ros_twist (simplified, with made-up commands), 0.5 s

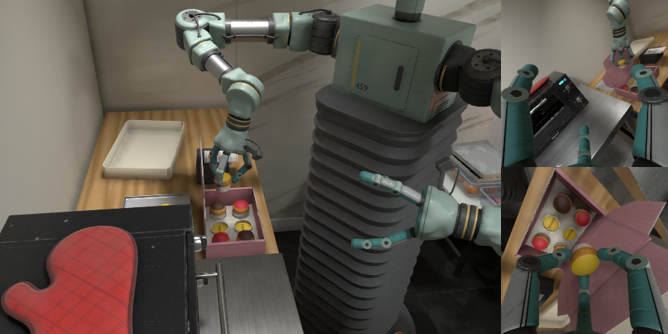R 425 -224 212, 23 -9 -97, 82 -51 25, 44, tips 0 -31 146, 27 15 146, -26 14 147. L 453 200 388, 34 -94 -7, -94 -33 -4, 142, tips 0 82 147, 71 -41 147, -71 -41 147. Base. Camera 1061 483 870, -60 -58 -55, -70 71 3

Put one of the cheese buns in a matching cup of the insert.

right_twist: {linear: {x: -0.012, y: -0.036, z: -0.151}, angular: {x: -0.06, y: 0.02, z: -0.21}}
right_gripper: {position: 0.030}
right_thumb: {thumb_x: 0.000, thumb_y: 0.000, thumb_z: 0.000}
right_index: {index_x: 0.000, index_y: 0.000, index_z: 0.000}
right_middle: {middle_x: 0.000, middle_y: 0.000, middle_z: 0.000}
left_twist: {linear: {x: 0.000, y: 0.000, z: 0.000}, angular: {x: 0.00, y: 0.00, z: 0.00}}
left_gripper: {position: 0.142}
left_thumb: {thumb_x: 0.000, thumb_y: 0.000, thumb_z: 0.000}
left_index: {index_x: 0.000, index_y: 0.000, index_z: 0.000}
left_middle: {middle_x: 0.000, middle_y: 0.000, middle_z: 0.000}
cmd_vel: {linear: {x: 0.000, y: 0.000}, angular: {z: 0.000}}
